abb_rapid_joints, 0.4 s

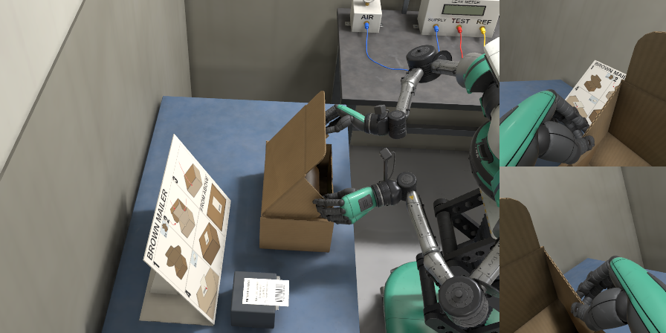R joints 58 53 -72 133 -14 -90 148, 532 -149 200, 83 33 -45, 47 -85 23, 0, tips 17 39 124, 20 55 125, 4 50 125, -12 50 121, -27 49 109. L joints 56 48 -71 131 -17 -94 145, 530 129 200, 84 -31 -45, -45 -86 -23, 0, tips 17 -39 124, 20 -55 127, 5 -50 123, -12 -48 121, -27 -48 109. Torso joints 239. Base. Camera 641 1222 1433, 5 -70 -71, -100 -7 1
T_ROB_R: MoveAbsJ [57.8,53.5,-71.8,132.6,-13.9,-90.2,147.8], vmax, fine, tool0;
T_ROB_R: g_MoveTo 0.0;
T_ROB_R: Set_thumb [16.5,38.7,124.3];
T_ROB_R: Set_index [20.2,55.1,125.2];
T_ROB_R: Set_middle [4.3,50.0,124.6];
T_ROB_R: Set_ring [-12.4,49.6,120.6];
T_ROB_R: Set_little [-27.1,48.9,108.8];
T_ROB_L: MoveAbsJ [56.0,47.6,-70.6,131.2,-16.5,-94.4,145.1], vmax, fine, tool0;
T_ROB_L: g_MoveTo 0.0;
T_ROB_L: Set_thumb [16.8,-38.9,124.3];
T_ROB_L: Set_index [19.9,-55.5,126.6];
T_ROB_L: Set_middle [4.7,-50.0,123.4];
T_ROB_L: Set_ring [-12.0,-48.1,121.0];
T_ROB_L: Set_little [-27.3,-47.9,109.3];
Set_torso [238.9];
Set_base [0.0,0.0,0.0];

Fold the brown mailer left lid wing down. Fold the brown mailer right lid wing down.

T_ROB_R: MoveAbsJ [54.2,55.0,-75.2,131.2,-23.6,-86.3,152.6], vmax, fine, tool0;
T_ROB_R: Set_thumb [13.9,56.9,117.1];
T_ROB_R: Set_index [20.3,44.4,121.3];
T_ROB_R: Set_middle [4.7,47.0,122.4];
T_ROB_R: Set_ring [-12.1,48.7,120.4];
T_ROB_R: Set_little [-27.1,49.6,109.4];
T_ROB_L: MoveAbsJ [52.7,49.4,-74.5,130.2,-25.8,-90.5,149.3], vmax, fine, tool0;
T_ROB_L: Set_thumb [16.1,-40.7,123.9];
T_ROB_L: Set_index [19.9,-54.0,126.1];
T_ROB_L: Set_middle [4.8,-50.1,123.4];
T_ROB_L: Set_ring [-12.0,-48.0,121.0];
T_ROB_L: Set_little [-27.2,-47.9,109.3];
Set_base [-0.1,0.2,0.0];
